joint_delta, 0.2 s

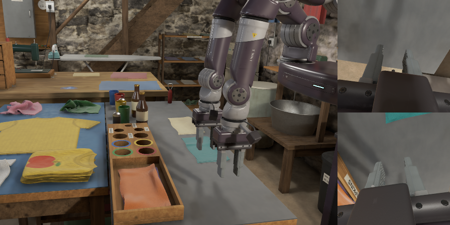R joints -16 51 23 95 -2 10 107, 418 -88 94, 0 0 -100, -100 -1 0, 37. L joints -13 52 19 100 1 9 -77, 415 104 95, 0 0 -100, -100 -1 0, 37. Torso joints 844. Base. Camera 749 837 486, -20 -94 -28, -98 20 3

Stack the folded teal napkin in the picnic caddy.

R494487524530494461512500 L487489523530511461499500 B500500500
